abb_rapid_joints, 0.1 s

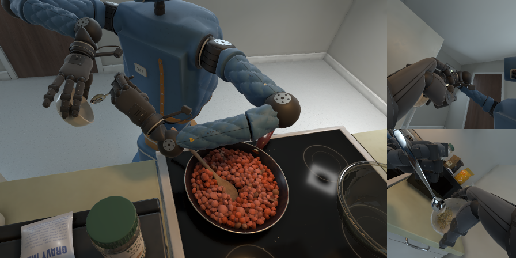R joints 118 22 -90 120 -136 71 -106, 512 54 202, 48 13 -87, 70 53 47, 96, tips 11 -14 120, 30 110 121, 6 107 127, -22 144 97. L joints 111 61 -116 114 42 59 101, 396 119 250, -55 -84 -2, -58 39 -72, 0, tips 17 -35 108, 24 -52 109, 6 -44 69, -13 -41 62. Torso joints 295. Camera 772 539 644, -61 -31 -73, -52 85 8
T_ROB_R: MoveAbsJ [117.9,21.6,-90.1,119.8,-135.9,70.5,-105.8], vmax, fine, tool0;
T_ROB_R: g_MoveTo 96.0;
T_ROB_R: Set_thumb [11.1,-13.9,120.1];
T_ROB_R: Set_index [29.6,110.4,120.7];
T_ROB_R: Set_middle [5.6,107.0,127.3];
T_ROB_R: Set_ring [-21.8,143.9,96.8];
T_ROB_L: MoveAbsJ [110.7,61.3,-115.9,114.4,42.2,58.8,101.0], vmax, fine, tool0;
T_ROB_L: g_MoveTo 0.0;
T_ROB_L: Set_thumb [17.0,-35.3,107.6];
T_ROB_L: Set_index [24.4,-52.0,108.8];
T_ROB_L: Set_middle [5.6,-43.7,69.3];
T_ROB_L: Set_ring [-13.3,-41.4,61.6];
Set_torso [295.3];

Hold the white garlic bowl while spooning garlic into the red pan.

T_ROB_R: MoveAbsJ [117.9,21.5,-90.1,119.8,-135.9,70.5,-105.9], vmax, fine, tool0;
T_ROB_R: g_MoveTo 91.5;
T_ROB_R: Set_thumb [11.8,3.4,124.9];
T_ROB_R: Set_index [28.0,98.0,125.0];
T_ROB_R: Set_middle [5.6,94.0,128.4];
T_ROB_R: Set_ring [-21.6,144.0,96.7];
T_ROB_L: MoveAbsJ [106.0,56.9,-114.5,111.4,45.2,59.8,96.7], vmax, fine, tool0;
T_ROB_L: Set_thumb [18.0,-39.9,105.0];
T_ROB_L: Set_index [24.5,-49.0,106.7];
T_ROB_L: Set_ring [-13.2,-41.4,61.5];
